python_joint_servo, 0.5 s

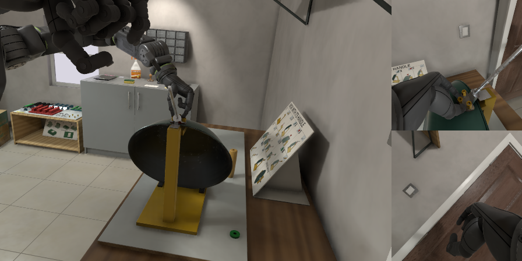R joints 84 63 -56 113 42 -65 50, 601 -278 510, 64 0 -77, 77 0 64, 11, tips 14 23 91, 14 56 92, 5 36 62, -8 34 55, -17 33 50. L joints 118 63 -122 107 88 -35 62, 563 216 314, 3 -52 -85, -100 -7 1, 6, tips 12 -26 104, 13 -52 106, 5 -37 58, -8 -35 51, -18 -34 47. Torso joints 785. Base. Camera 701 -531 538, -11 94 -33, 99 15 8
right.servo_j([1.469, 1.103, -0.971, 1.978, 0.731, -1.130, 0.876])
right.gripper.move(0.011)
right.move_thumb(0.014, 0.023, 0.091)
right.move_index(0.014, 0.056, 0.092)
right.move_middle(0.005, 0.036, 0.062)
right.move_ring(-0.008, 0.034, 0.055)
right.move_little(-0.017, 0.033, 0.050)
left.servo_j([2.056, 1.106, -2.126, 1.876, 1.534, -0.604, 1.078])
left.gripper.move(0.006)
left.move_thumb(0.012, -0.026, 0.104)
left.move_index(0.013, -0.052, 0.106)
left.move_middle(0.005, -0.037, 0.058)
left.move_ring(-0.008, -0.035, 0.051)
left.move_little(-0.018, -0.034, 0.047)
torso.move(0.785)
base.move(0.000, 0.000, 0.000)

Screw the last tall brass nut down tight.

right.servo_j([1.469, 1.102, -0.972, 1.974, 0.731, -1.129, 0.875])
right.move_index(0.015, 0.055, 0.092)
right.move_little(-0.018, 0.033, 0.050)
left.servo_j([2.077, 1.088, -2.127, 2.020, 1.057, -0.791, 1.793])
left.gripper.move(0.005)
left.move_index(0.013, -0.052, 0.105)
left.move_middle(0.005, -0.037, 0.060)
left.move_ring(-0.008, -0.034, 0.054)
left.move_little(-0.017, -0.033, 0.049)
